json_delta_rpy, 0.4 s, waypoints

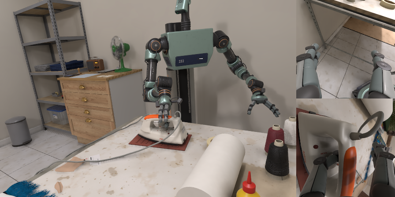R 583 -332 804, 69 -21 -70, 62 -32 71, 60, tips 0 -4 140, 12 74 147, -12 74 147. L 447 286 714, 76 -38 -53, -40 -91 8, 126, tips 0 75 145, 12 -74 147, -12 -74 147. Camera 1382 -541 1162, -95 17 -26, 20 97 -10

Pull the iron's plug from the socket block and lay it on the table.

{"right": {"position": {"x": -35.2, "y": 23.3, "z": 8.0}, "thumb": {"thumb_x": 0.0, "thumb_y": 0.1, "thumb_z": 0.1}, "index": {"index_x": 0.0, "index_y": 0.4, "index_z": -0.2}, "middle": {"middle_x": 0.0, "middle_y": 0.4, "middle_z": -0.1}}, "left": {"position": {"x": -0.2, "y": 0.1, "z": 0.2}, "rotation": {"roll": 0.0, "pitch": -0.1, "yaw": 0.0}}}
